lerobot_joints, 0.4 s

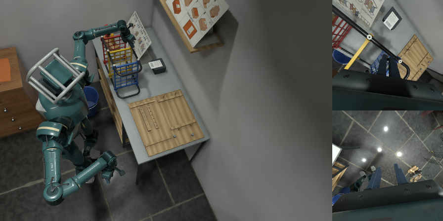R joints 116 70 -117 125 -95 94 -118, 368 -345 366, 3 -27 -96, -16 -95 26, 36. L joints 107 111 -90 92 86 -85 40, 297 663 414, 34 10 -93, 82 -52 24, 8. Torso joints 500. Base. Camera 537 -702 1854, 6 51 -86, 98 13 14
{"right_j1.pos": 116.1, "right_j2.pos": 69.9, "right_j3.pos": -117.2, "right_j4.pos": 124.9, "right_j5.pos": -94.9, "right_j6.pos": 94.3, "right_j7.pos": -118.5, "right_grip.pos": 33, "left_j1.pos": 107.1, "left_j2.pos": 111.1, "left_j3.pos": -90.2, "left_j4.pos": 92.2, "left_j5.pos": 85.5, "left_j6.pos": -85.2, "left_j7.pos": 39.8, "left_grip.pos": 7, "t1.pos": 499.8, "forward.pos": 0.0, "left.pos": 0.0, "turn_left.pos": 0.0}

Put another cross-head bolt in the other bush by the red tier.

{"right_j1.pos": 116.2, "right_j2.pos": 70.0, "right_j3.pos": -117.2, "right_j4.pos": 124.9, "right_j5.pos": -94.8, "right_j6.pos": 94.4, "right_j7.pos": -118.5, "right_grip.pos": 33, "left_j1.pos": 105.6, "left_j2.pos": 120.4, "left_j3.pos": -84.0, "left_j4.pos": 89.0, "left_j5.pos": 83.7, "left_j6.pos": -91.6, "left_j7.pos": 28.5, "left_grip.pos": 0, "t1.pos": 499.3, "forward.pos": 0.0, "left.pos": 0.1, "turn_left.pos": 0.0}
